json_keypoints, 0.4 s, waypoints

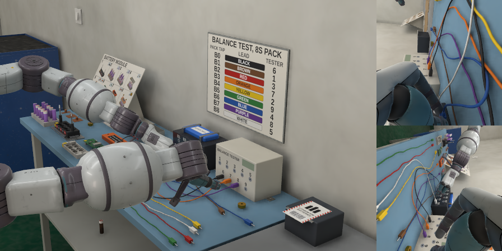R 757 -660 150, 78 4 -62, 2 100 8, 5, tips 21 40 153, 24 77 155, 9 54 93. L 926 -261 39, 78 -6 -62, 1 100 -9, 0, tips 22 -44 154, 24 -71 156, 9 -56 78. Base. Camera -26 -1702 763, 53 78 -32, 83 -56 0
{"right": {"points": [663.4, -664.8, 224.6, 757.2, -672.8, 149.1, 757.6, -648.2, 151.0], "thumb": [21.3, 40.3, 152.7], "index": [23.8, 76.9, 155.1], "middle": [8.9, 53.7, 92.8]}, "left": {"points": [831.8, -253.2, 112.9, 925.8, -250.9, 37.8, 925.6, -270.8, 39.6], "thumb": [21.5, -44.3, 153.5], "index": [24.0, -71.4, 155.9], "middle": [8.9, -55.9, 78.5]}, "base": [0.0, 0.0, 0.000]}

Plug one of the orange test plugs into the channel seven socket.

{"right": {"points": [663.3, -664.8, 224.8, 757.0, -672.9, 149.2, 757.4, -648.0, 151.2], "thumb": [21.4, 40.0, 153.0], "index": [23.2, 76.3, 154.4], "middle": [8.9, 53.6, 92.6]}, "left": {"points": [836.3, -253.1, 111.2, 933.4, -251.0, 40.0, 933.1, -270.9, 41.9], "thumb": [25.0, -56.5, 150.4], "index": [25.5, -60.2, 152.6], "middle": [8.9, -56.4, 78.8]}}
